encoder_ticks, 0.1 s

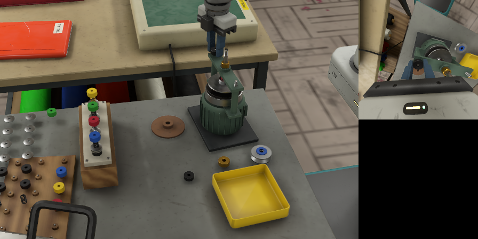R joints 5 22 106 1 52 150, 558 -43 216, 0 1 -100, -42 91 1, 26. Torso joints 488. Base. Camera 920 1184 1020, -16 -75 -64, -98 21 0
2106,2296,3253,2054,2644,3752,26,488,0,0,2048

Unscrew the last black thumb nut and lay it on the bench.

2106,2296,3251,2053,2646,3550,0,488,0,0,2048
